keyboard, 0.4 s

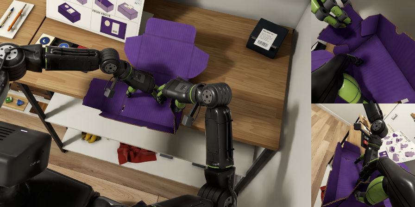R 51 944 531, -13 99 10, -79 -17 59, 34, tips 14 22 125, 24 72 126, 6 71 125, -10 40 66, -21 39 59. L -33 1052 621, 4 100 6, -99 2 17, 96, tips 16 10 122, 24 -106 124, 7 -107 125, -10 -40 66, -21 -39 60. Base. Camera 1068, 1 87 49, 100 -1 0

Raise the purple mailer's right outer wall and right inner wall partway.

R> d27 r12 s6 i3 e9 j4 z3
